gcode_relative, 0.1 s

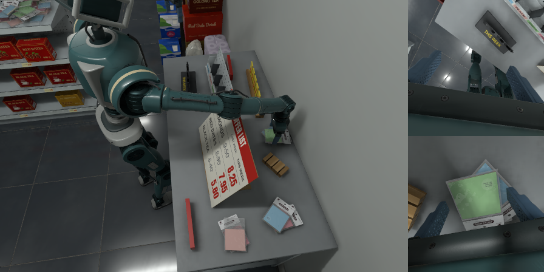R 575 -443 47, -1 0 -100, 58 81 0, 98. L 420 218 379, 0 0 -100, 1 -100 0, 110. Base. Camera -68 -825 993, 30 48 -82, 84 -54 0

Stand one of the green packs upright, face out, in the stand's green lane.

T1 G91 G1 X0.4 Y0.3 Z-3.8
